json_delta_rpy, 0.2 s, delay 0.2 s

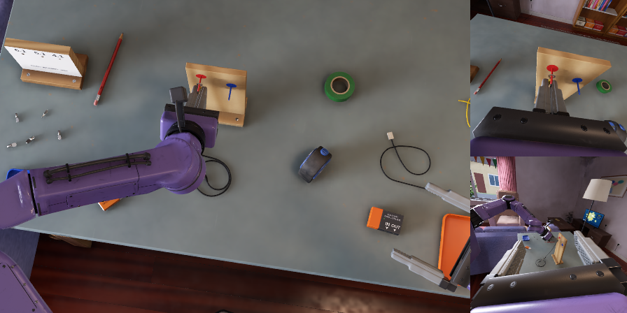R 435 -146 431, 18 98 -7, 93 -15 32, 94. L 597 245 184, 79 13 -60, 16 -99 0, 4. Camera 228 50 1354, 23 8 -97, 31 -95 0

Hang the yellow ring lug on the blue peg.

{"left": {"position": {"x": -8.4, "y": -2.4, "z": 1.7}, "grip": 0.00}}
